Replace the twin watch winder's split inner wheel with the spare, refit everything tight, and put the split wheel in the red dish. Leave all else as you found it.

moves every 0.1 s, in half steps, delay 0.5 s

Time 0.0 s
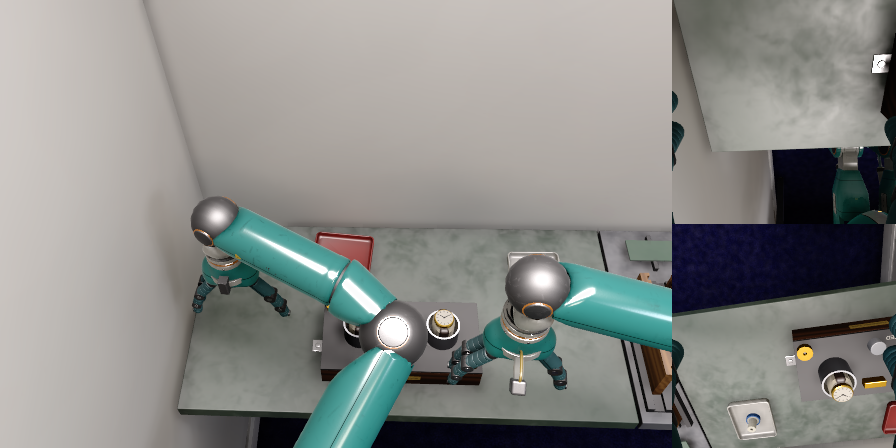C552 R550724361500600500401500515126t500425646i512574647m488574647e619688343 L447749405500600500599500487126t500575645i512426647m488426647e510705367

hold
B500499501
B501496505
B503491511
B505486517
B506482522
B507479527
B508475532
B509472536
B510469539
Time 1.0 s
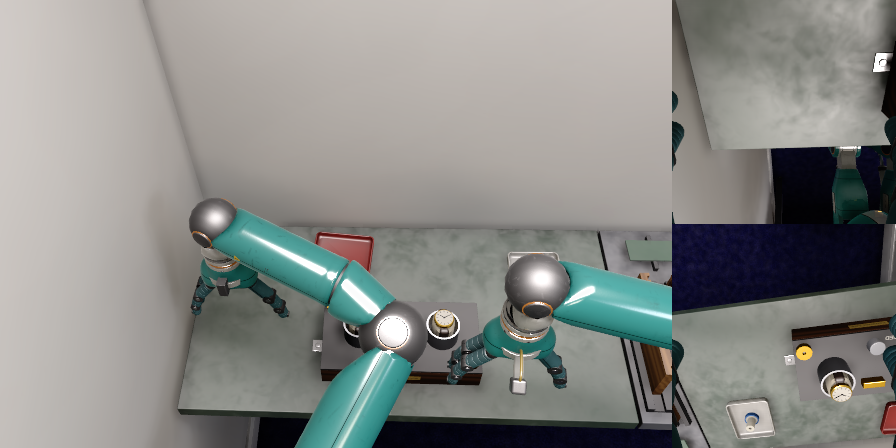C552 R550724361500600500401500513126t500425646i512574647m488574647e620688344 L447749404500600500599500488126t500575645i512426647m488426647e510705367

B511466542
B512465544
B513464546
B513463548
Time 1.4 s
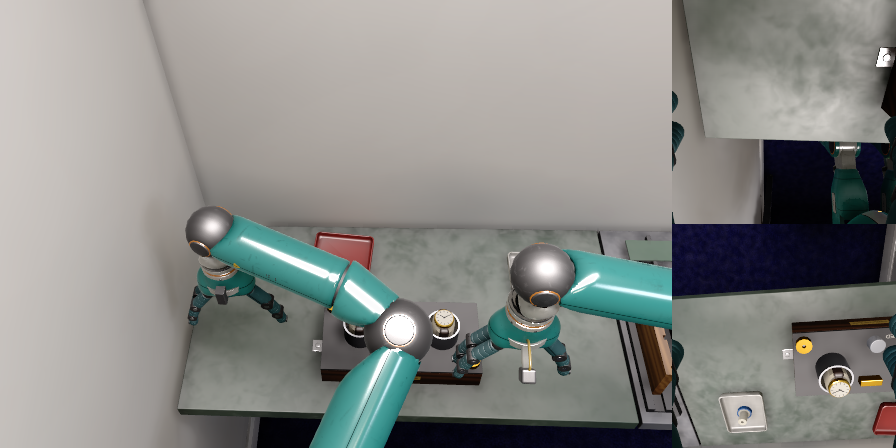C552 R553724366500600500400500504126t500425646i512574647m488574647e624688357 L446749399500600500600500497126t500575645i512426647m488426647e512705368

B513462548
B513462548
B513463547
B512464546
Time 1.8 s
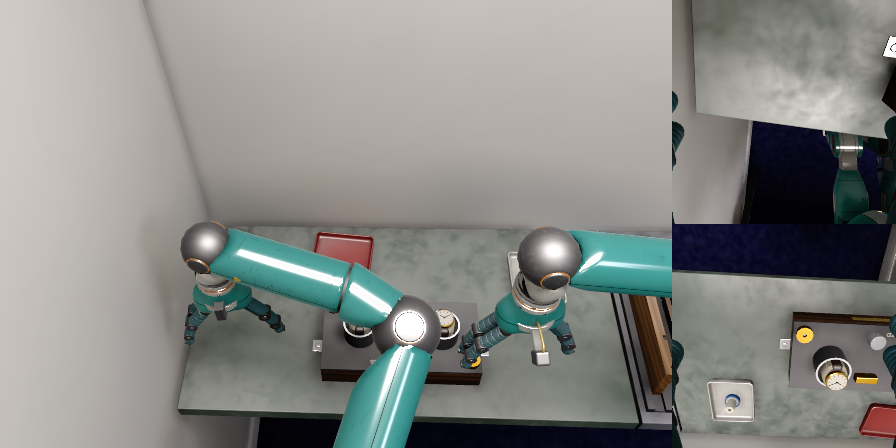C552 R556724373500600500400500491126t500425646i512574647m488574647e627688373 L446749392500600500600500510126t500575645i512426647m488426647e515705369

B512466543
B511468540
B510471537
B508474533
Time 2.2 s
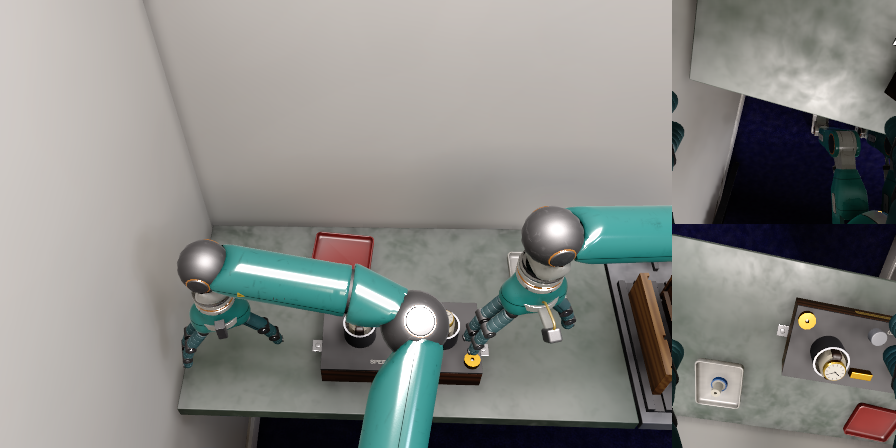C552 R558724380500600500403500477126t500425646i512574647m488574647e628688391 L446749384500600500597500524126t500575645i512426647m488426647e518705371

B507477529
B506481524
B505485519
B504489514
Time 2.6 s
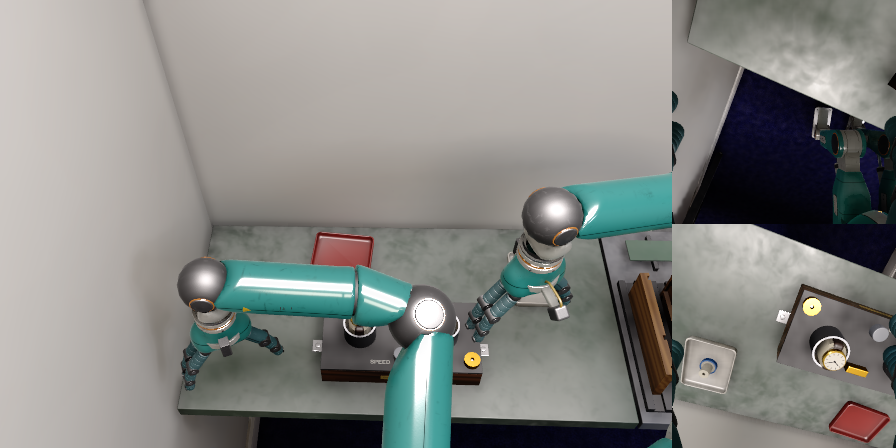C552 R559724387500600500406500466126t500425646i512574647m488574647e628688403 L447749378500600500594500535126t500575645i512426647m488426647e520705373

B502493508
hold
hold
hold
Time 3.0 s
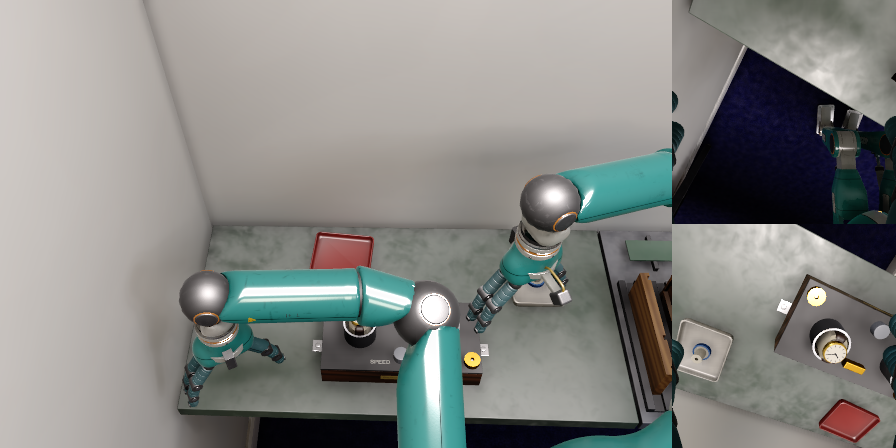C552 R559724392500600500410500457126t500425646i512574647m488574647e626688416 L449749372500600500590500544126t500575645i512426647m488426647e522705375

hold
hold
hold
hold
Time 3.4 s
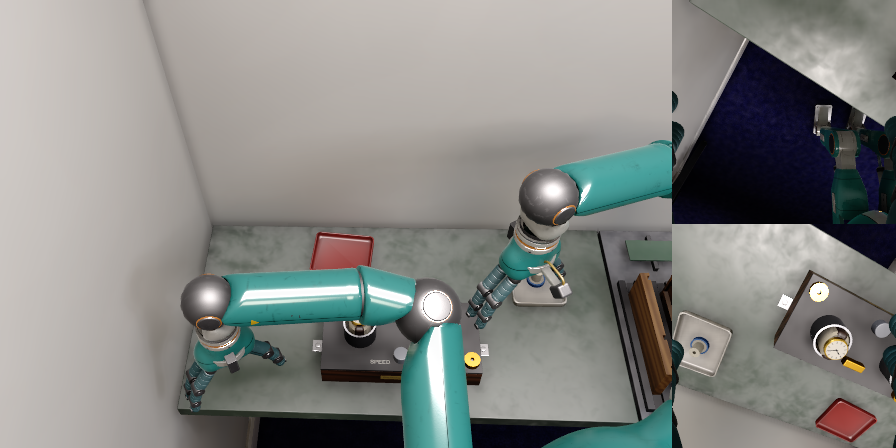C552 R559724393500600500410500455126t500425646i512574647m488574647e625688418 L449749371500600500589500546126t500575645i512426647m488426647e522705375

hold
hold
L498498498500500502500
L493498495501498504500
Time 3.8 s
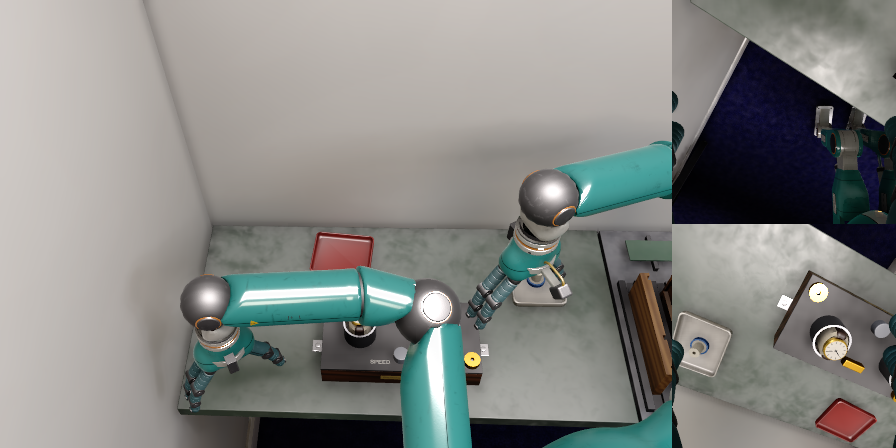C552 R559724393500600500410500456126t500425646i512574647m488574647e625688418 L449749371500600500589500545126t500575645i512426647m488426647e522705375

L489496491501496506500
L487494490501496506500e495512505
L486492488501496508500e491514505
L482492486499496510500e493514505
L480490485500496512500e495514505
L479486481500494514500e491516505
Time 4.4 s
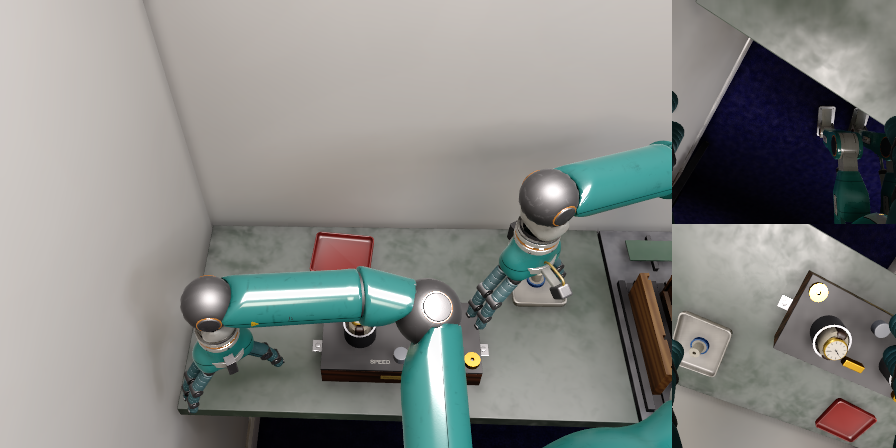C552 R559724393500600500410500456126t500425646i512574647m488574647e625688418 L448749371498600500589501546126t500575645i512426647m488426647e522705375

L477484479500494516500e493522507
L475480479500494518500e493522507
L475478477500494518500e491524507
L475474475501494522500e493526507
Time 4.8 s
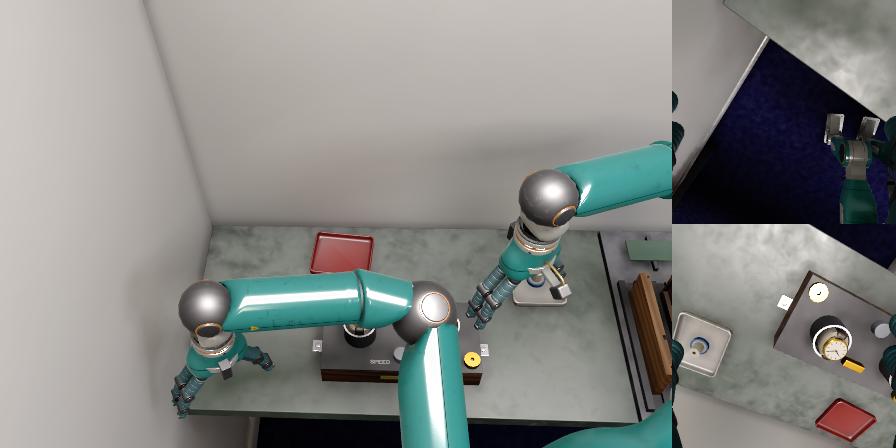C552 R559724393500600500410500455126t500425646i512574647m488574647e625688418 L444747368492600500587507549126t500575645i512426647m488426647e521708376

L474472473499494524500e493528507
L476466473499494526500e495528507
L478460473498496529500e493532507
L480456474498496531500e491536507
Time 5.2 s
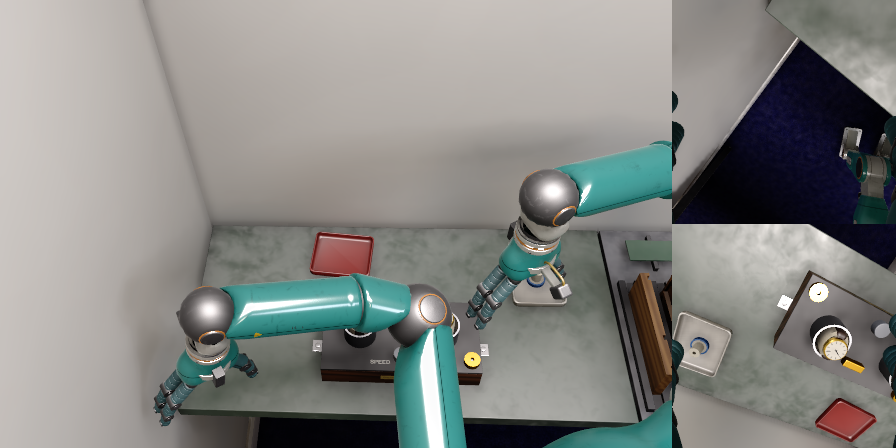C552 R559724393500600500410500455126t500425646i512574647m488574647e625687418 L438742363478598500583519553126t500575645i512426647m488426647e519713378

Re498500500 L483452478496498533500e489536506
L483446478495498535500e491538505
L487442480493500537500i500492497e486540504
L492438485493502539500i500489496e488544504
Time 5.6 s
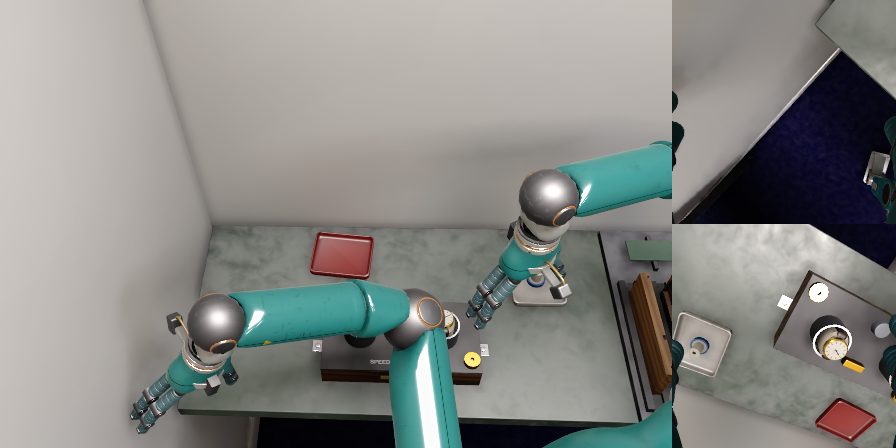C552 R559724393500600500410500456126t500425646i512574647m488574647e625688418 L433736358462593499576532556126t500575645i512426647m488426647e518717379

L498434488491504541500i500487495e492544503
L505430493490504544500i500488495e492546501
L512424498486506546500i500496499e488550500
L517412504481506553500i500502501e486556498
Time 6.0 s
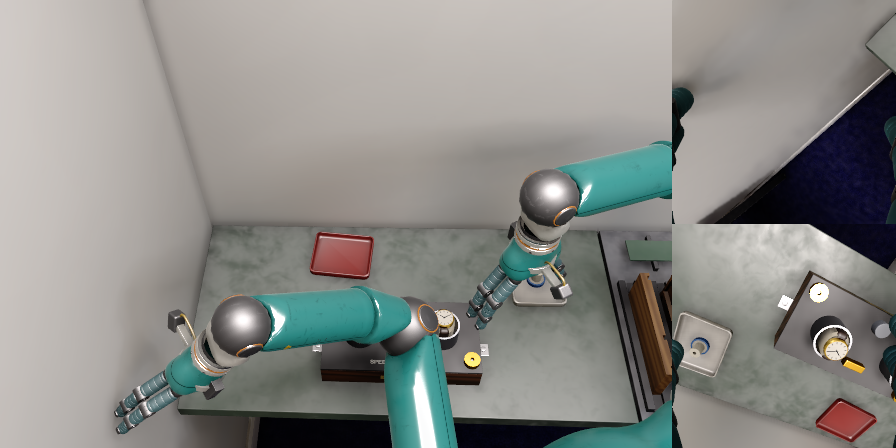C552 R559724393500600500410500455126t500425646i512574647m488574647e625688418 L430723352438578495563554556126t500575645i512435649m488426647e515727380

L515394504470504564500i500504502
L508382503463500571500
L500384502461494568500e483546492
L494394499463488559500e485532494
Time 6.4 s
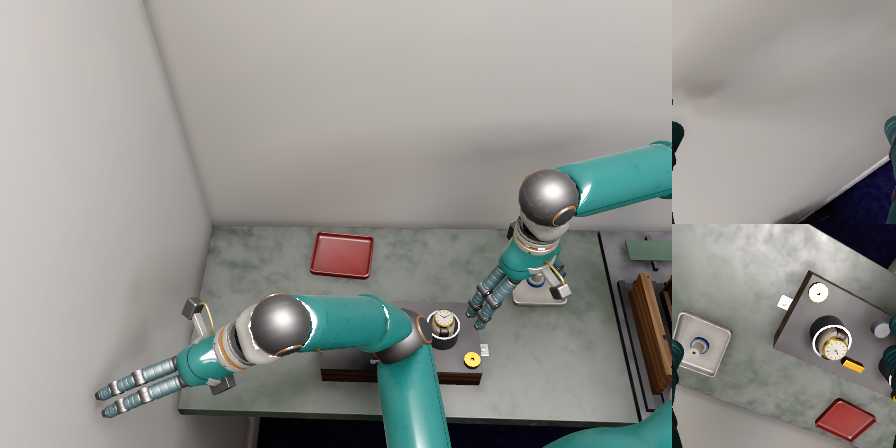C552 R558724393500600500410500455126t500425646i512574647m488574647e625688418 L430708351416554492544575549126t500575646i512422645m488426647e513737381

L494402499465484553500e483522494
L494408499466480551500e479520493
L496414499468478549500e477518493
L499418496470476548500e471516492
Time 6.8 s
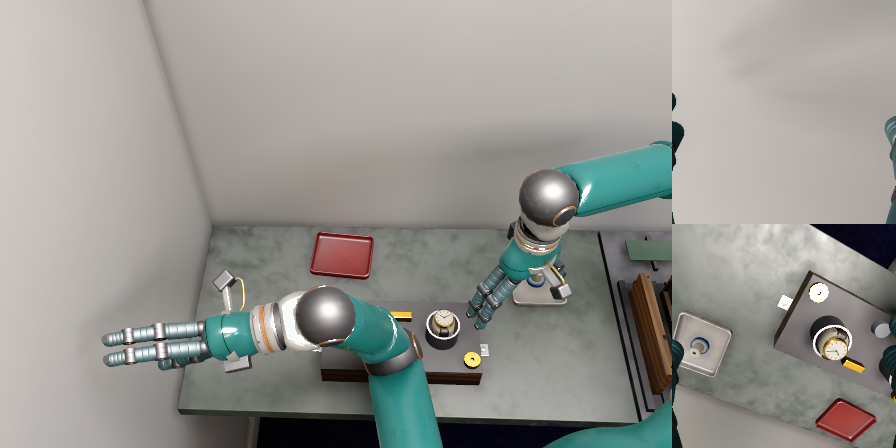C552 R559724393500600500410500456126t500425646i512574647m488574647e625688418 L432686351402512486507595530126t500575645i512425646m488426647e511746380

L505422493470474548500e462518489
L512424484470470550500e452518484
L518430471469464555500e436522476
L528436454469458559500e414526463
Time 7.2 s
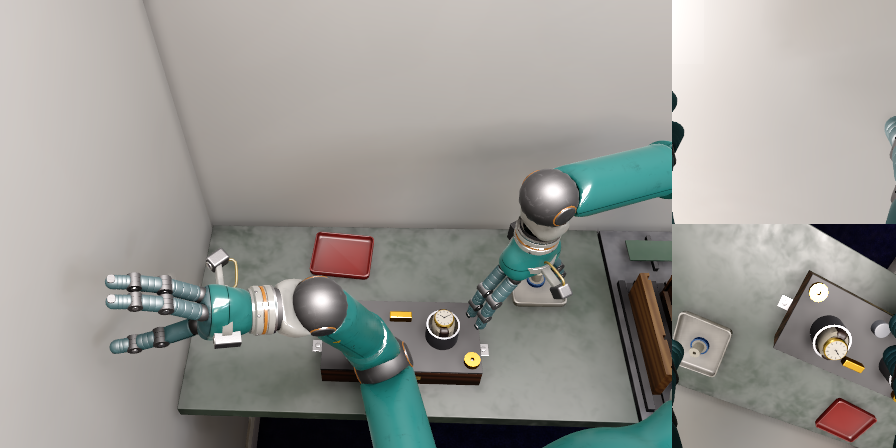C552 R559724393500600500410500455126t500425646i512574647m488574647e625688418 L431664351408470477468595504126t500575645i512425647m488426647e507751379

L540442440469452559500e396526449
L552450437469450559500e388522434
L561458445469452555500
L569466459466456551500
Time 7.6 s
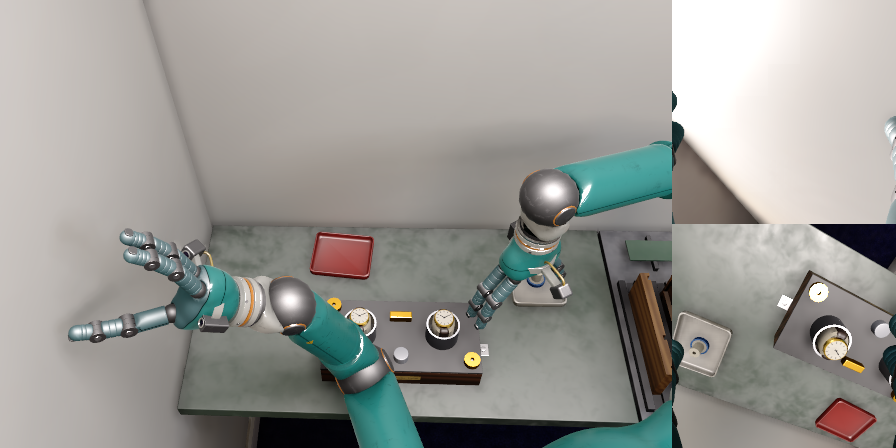C552 R559724393500600500410500456126t500425646i512574647m488574647e625688418 L435644347436429470436571470126t500575645i512425647m488426647e496756375

L575474474464456547500e403504408
L576480492460458546500e417496410
L576488510455458542500e425488405
L572498527453458539500
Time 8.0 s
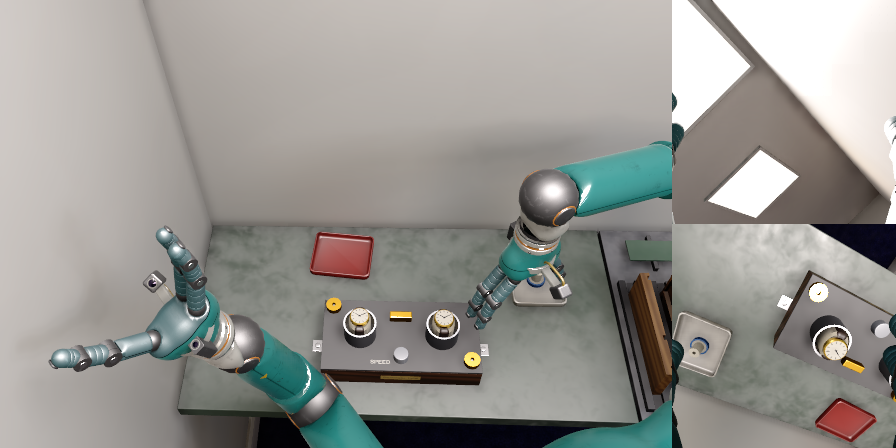C552 R558724393500600500410500455126t500425646i512574647m488574647e625688418 L444634337476407473430536438126t500575645i512425647m488426647e479759366

L566506538450458537500
L557516547450458533500
L547524552449456529500
L538532558449456525500
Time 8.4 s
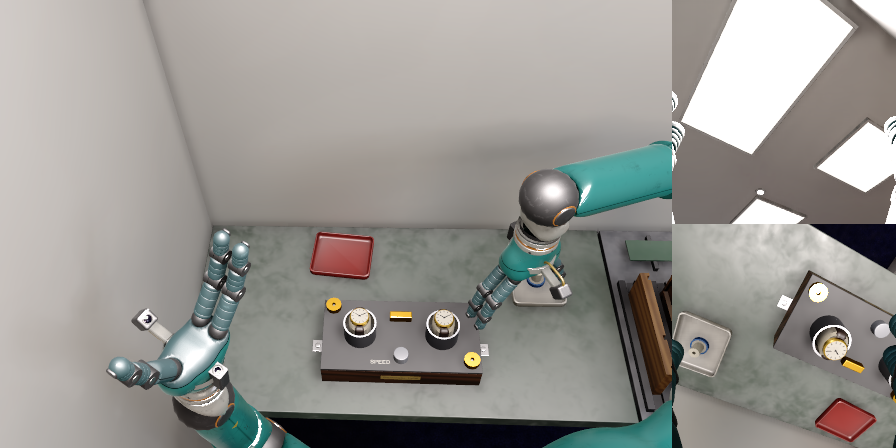C552 R558724393500600500410500455126t500425646i512574647m488574647e625688418 L461628334515401499449493414126t500575645i512425647m488426647e459760348

L528538557449456523500
L517542554450456521500
L509544549452454518500e492434408
L500548544456452516500e500432411
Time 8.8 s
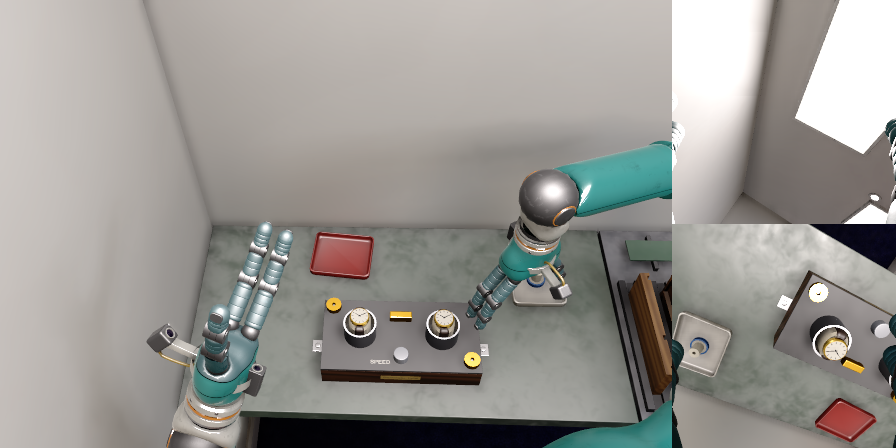C552 R558724393500600500410500455126t500425646i512574647m488574647e625688418 L476632345533418547489448416126t500575645i512425647m488426647e443753320

L495548537457452514500e507430416
L490546532461452513500e515426427
L487544526463452513500e520424437
L484540518467454512500e525426444
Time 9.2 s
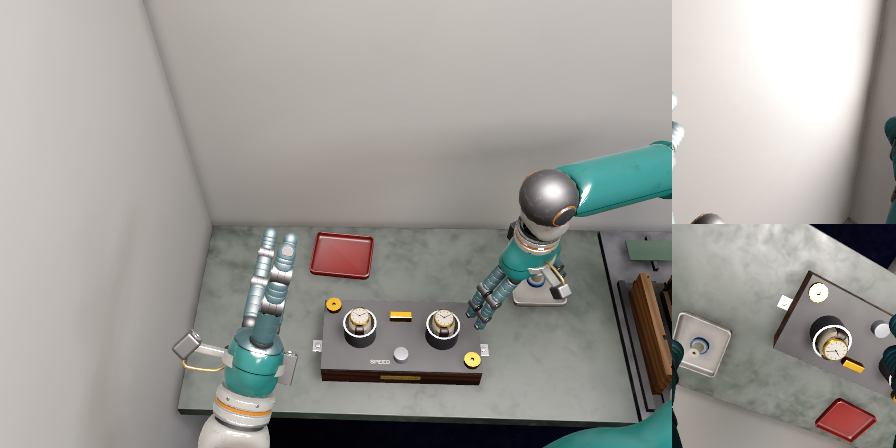C552 R559724393500600500410500456126t500425646i512574647m488574647e625688418 L480640357524442578520424438126t500575645i512425647m488426647e440745305

L483536510469454512500
L484532504473454512500
L486526500478454513500
L487522496480456513500
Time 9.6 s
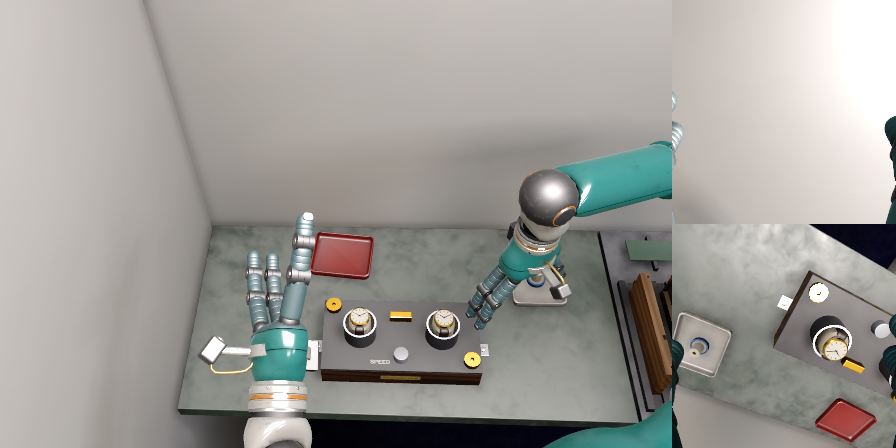C552 R559724393500600500410500456126t500425646i512574647m488574647e625688418 L478651365497470595545414474126t500575645i512425647m488426647e441730287

L489518493483460512500
L493514491486462514500e541440487
L496512488488462514500e542442494
L500508488490464513500e542444496
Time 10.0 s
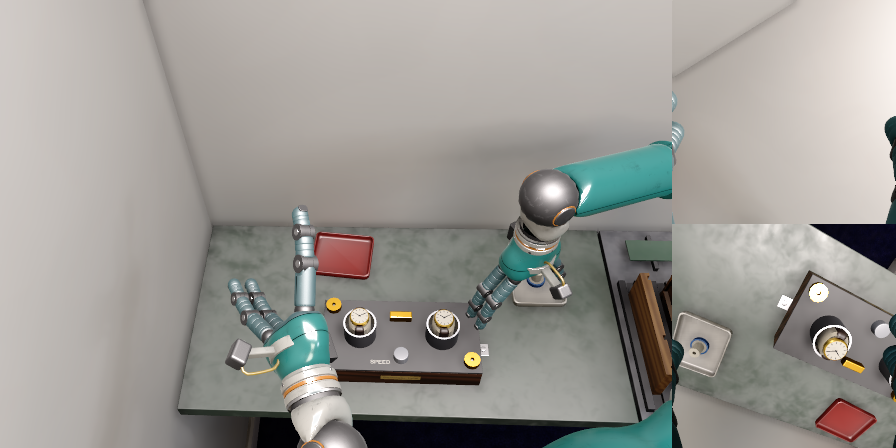C552 R559724393500600500410500456126t500425646i512574647m488574647e625688418 L474659367466489593555417510126t500575645i512425647m488426647e447714277

L504504487492468515500e542448498
L507502489494472515500e540452501
L509502489494474515500e539456505
L509500489496474515500e539460507
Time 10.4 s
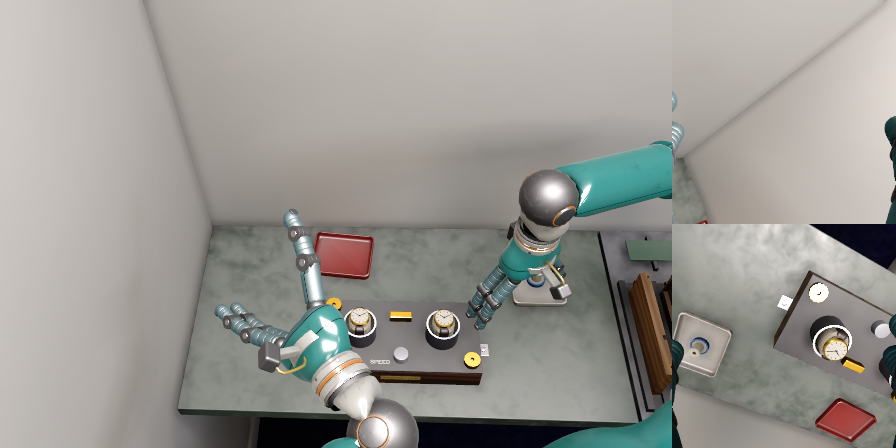C552 R558724393500600500410500456126t500425646i512574647m488574647e625688418 L471662365440494580556426536126t500575645i512425647m488426647e455700272

L511498490498476512500e538464509
L513498492498480512500e534468510
L513496492498482512500e532470510
L513498492500484512500
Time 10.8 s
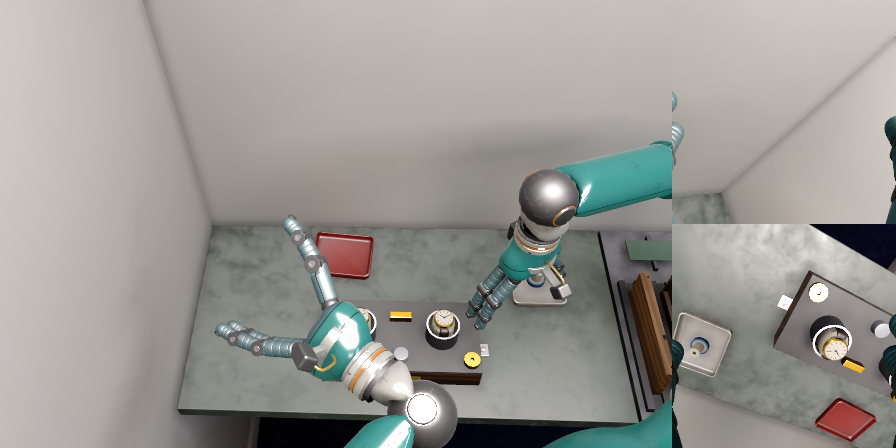C552 R559724393500600500410500455126t500425646i512574647m488574647e625688418 L472663361423490563553435554126t500575645i512425647m488426647e466687272

L513498494499488510500
L512500496499490508500
L510498497501490508500
L510498497501492508500
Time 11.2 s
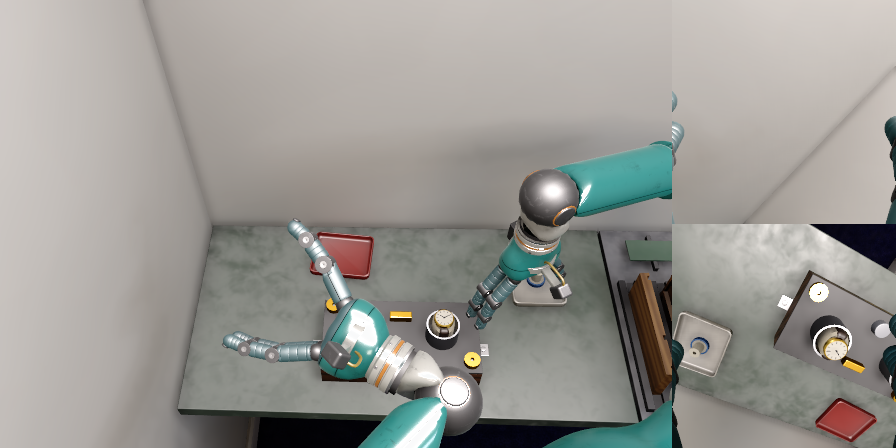C552 R559724393500600500410500456126t500425646i512574647m488574647e625688418 L474663359416484552550440563126t500575645i512425647m488426647e472681274

L508498497501494506500e509492509
L504500497501496504500
L502500500
hold
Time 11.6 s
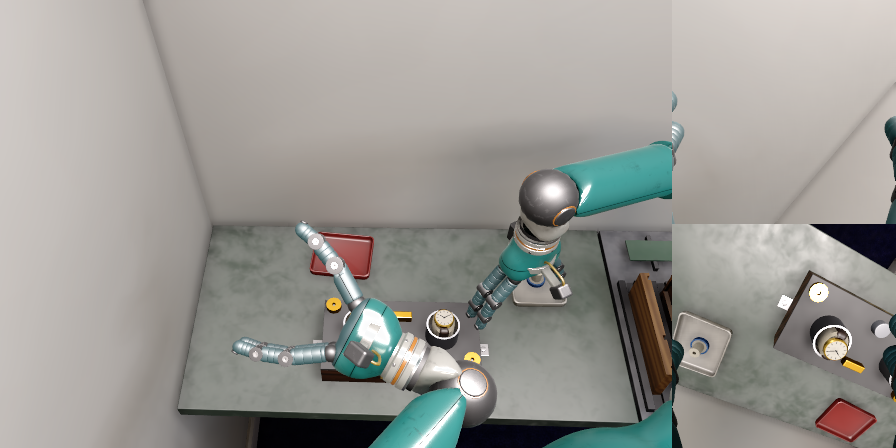C552 R559724393500600500410500455126t500425646i512574647m488574647e625688418 L476662358413477544548444567126t500575645i512425647m488426647e478676275

hold
hold
hold
L500502500498500498500
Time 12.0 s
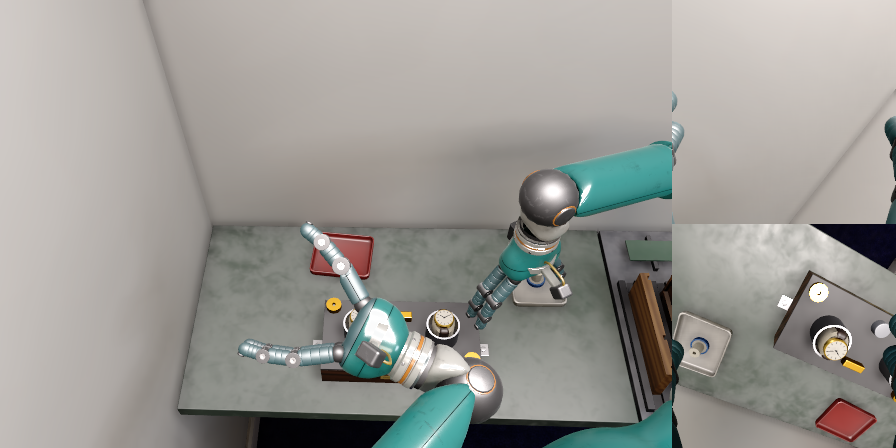C552 R559724393500600500410500455126t500425646i512574647m488574647e625688418 L478662357412474540548446569126t500575645i512425647m488426647e481674277

L498504502497500496500
L497506506497502492500
L497508508494506489500
L497510510492508483500
L498514512491510479500
L500518516491512477500
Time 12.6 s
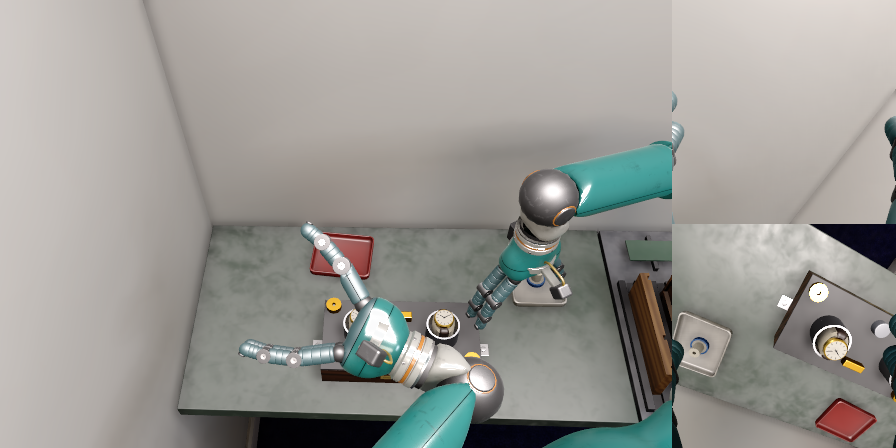C552 R559724393500600500410500456126t500425646i512574647m488574647e625688418 L478662357412475540547446570126t500575645i512425647m488426647e481674277

L505520520490514473500e494504497
L509520521488518469500e495504495
L515522520487522465500e489508495
L523522521489526461500e485510496
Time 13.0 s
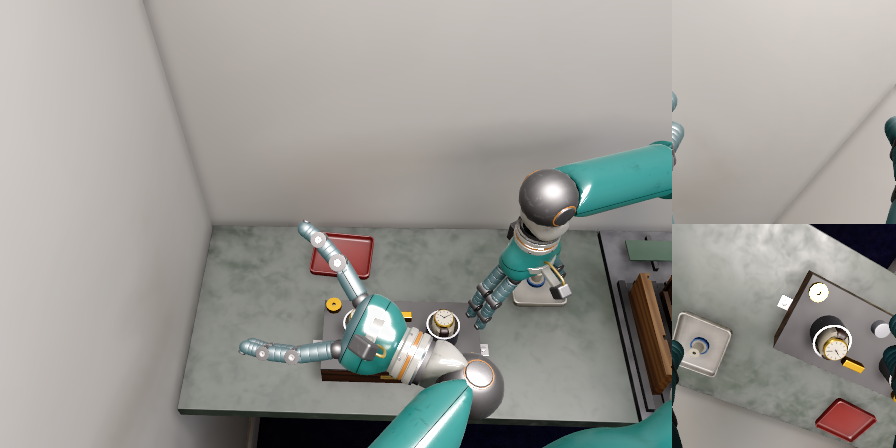C552 R558724393500600500410500456126t500425646i512574647m488574647e625688418 L477664360412486545545444570126t500575645i512425647m488426647e480675277

L533520522491530459500e486512498
L545514520492536457500e485512496
L557508517494540454500
L570498511496544452500
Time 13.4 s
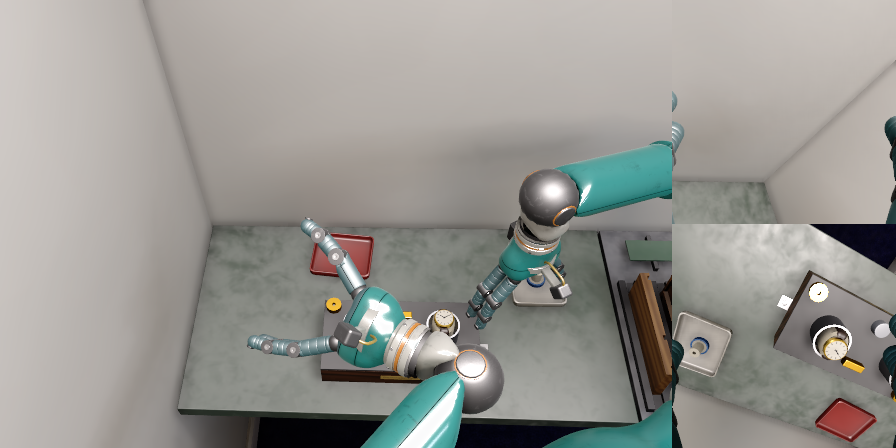C552 R559724393500600500410500456126t500425646i512574647m488574647e625688418 L478669364417508555541441570126t500575645i512425647m488426647e478676276

L577490504495546450500e484514498
L582484497497546448500e487512494
L586482491497546450500e487512494
L587486484493546450500e489512495
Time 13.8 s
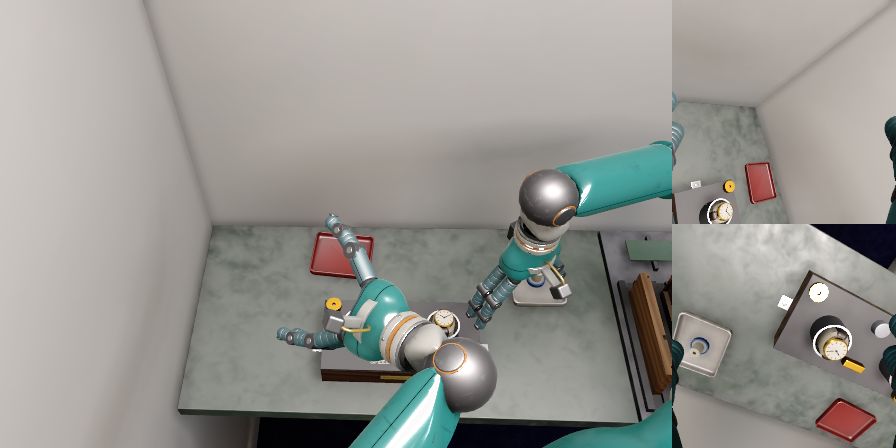C552 R559724393500600500410500456126t500425646i512574647m488574647e625688418 L487674369439535571537434565126t500575645i512425647m488426647e475678276

L582494481490544453500e491510495
L578502482488538453500e495506493
L574504480484534454500e497504492
L568500479484532454500e499502494
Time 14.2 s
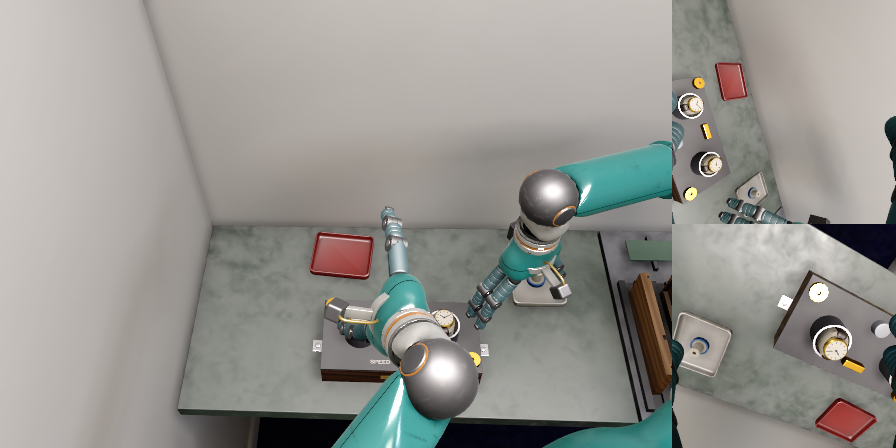C552 R559724393500600500410500456126t500425646i512574647m488574647e625688418 L505672370481552583530422555126t500575645i512425647m488426647e472681275

L562492480484530454500e501502494
L554488481484526452500e503502492
L545486486481520450500e503502492
L535484491481516448500e503502490
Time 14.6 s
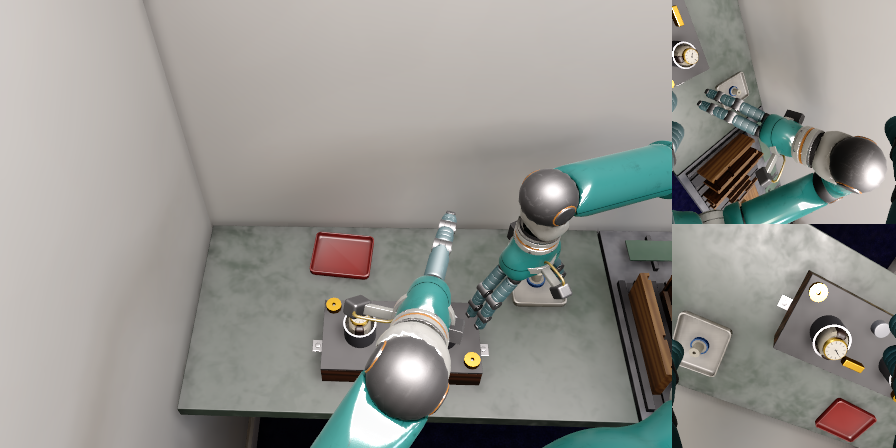C552 R559724393500600500410500455126t500425646i512574647m488574647e625688418 L526671365530557576517418555126t500575645i512425647m488426647e471682273

L524482499481512448500e503502490
L513478504483508448500e504502487
L503474510483502448500e504502487
L492468513485498446500e504502487
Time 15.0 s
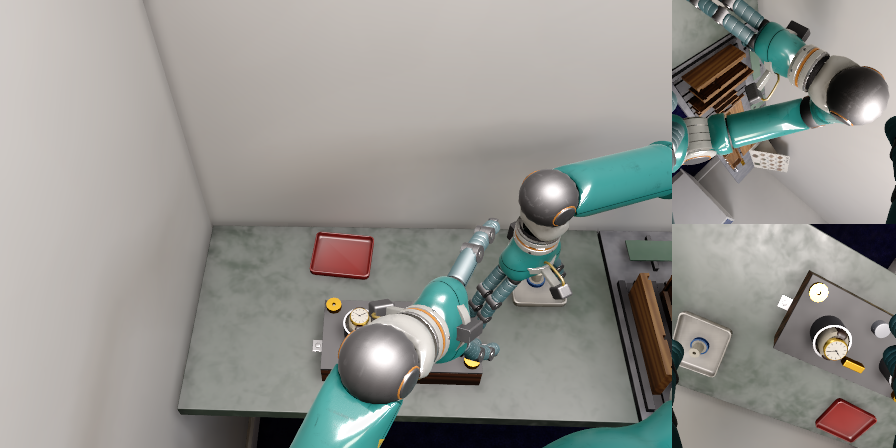C552 R559724393500600500410500456126t500425646i512574647m488574647e625688418 L537669361559551563502422562126t500575645i512425647m488426647e471683272

L478466519485496446500e504502487
L469464524487492447500e504502487
L461466527487490449500e503504490
L453468526487488451500e502504488
